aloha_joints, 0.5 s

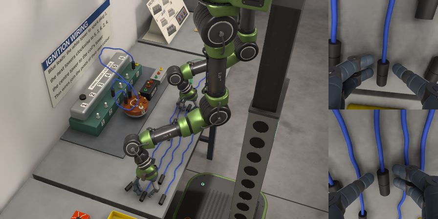R joints -29 -12 86 10 -111 33, 263 -127 10, 4 -18 -98, 100 1 4, 27, tips 0 -22 145, 12 22 146, -12 22 147. L joints 33 -11 85 -28 -101 -29, 260 420 10, 5 18 -98, -100 1 -5, 27, tips 0 23 145, 12 -22 146, -12 -22 147. Torso joints 824. Base. Camera -192 1327 1420, 27 -68 -68, -93 -37 0
[0.583, -0.183, 1.479, -0.481, -1.771, -0.502, 0.22, 0.000, 0.023, 0.145, 0.012, -0.022, 0.146, -0.012, -0.022, 0.147, -0.504, -0.206, 1.497, 0.182, -1.944, 0.570, 0.22, 0.000, -0.022, 0.145, 0.012, 0.022, 0.146, -0.012, 0.022, 0.147, 0.824, 0.000, 0.000, 0.000]

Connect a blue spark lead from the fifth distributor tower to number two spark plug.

[0.584, -0.184, 1.477, -0.479, -1.766, -0.502, 0.09, 0.000, 0.014, 0.145, 0.012, -0.014, 0.146, -0.012, -0.013, 0.147, -0.506, -0.208, 1.497, 0.180, -1.938, 0.571, 0.09, 0.000, -0.014, 0.146, 0.012, 0.014, 0.147, -0.012, 0.013, 0.147, 0.823, 0.000, 0.000, 0.000]
